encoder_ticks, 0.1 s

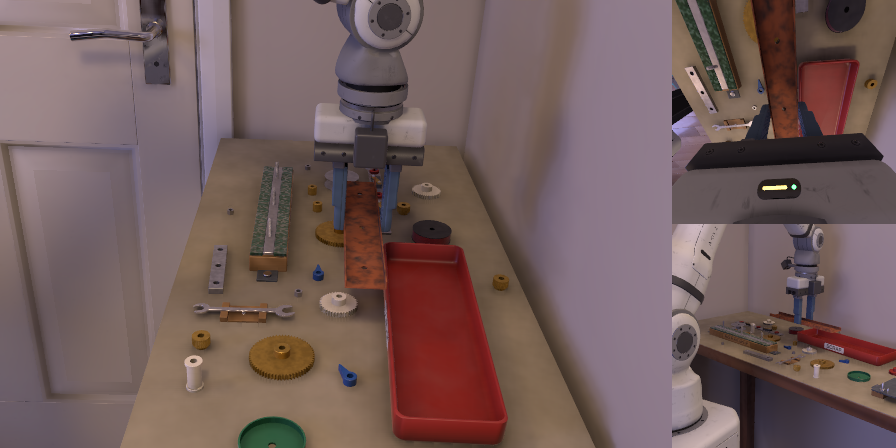R joints 3 27 98 1 55 -78, 598 -27 86, 0 1 -100, 96 -27 -1, 39. Torso joints 435. Base. Camera 367 -687 444, 26 85 -47, 96 -27 5
2083,2357,3167,2056,2670,1164,39,435,0,0,2048

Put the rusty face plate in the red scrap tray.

2140,2391,3108,2049,2693,1116,0,435,0,0,2048
